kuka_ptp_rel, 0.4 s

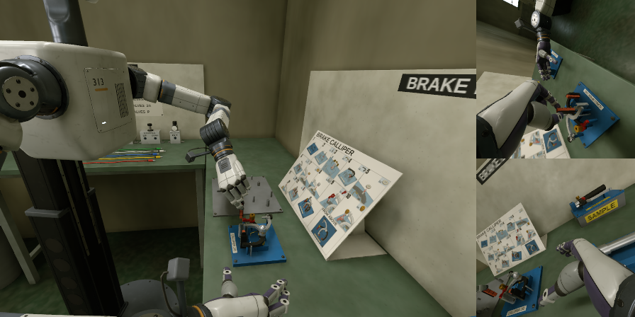R joints -2 40 -5 93 105 -37 5, 538 -264 84, 18 91 -36, 98 -20 0, 96, tips 15 -12 123, 21 106 124, 4 106 125, -13 107 122, -28 104 102. L joints 70 26 -91 111 39 -50 1, 498 -62 129, 49 3 -87, -6 100 -1, 0, tips 16 -36 124, 17 -57 126, 7 -45 63, -10 -43 56, -22 -42 51. Torso joints 792. Base. Camera 520 -575 474, -6 93 -37, 100 8 2

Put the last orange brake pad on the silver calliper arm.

R: PTP_REL {A1 0.00, A2 0.01, A3 -0.02, A4 0.04, A5 -0.04, A6 0.03, A7 0.05}
L: PTP_REL {A1 -2.41, A2 -3.27, A3 0.97, A4 -1.39, A5 -5.64, A6 -4.79, A7 6.19}
L: GRIP(0.0)
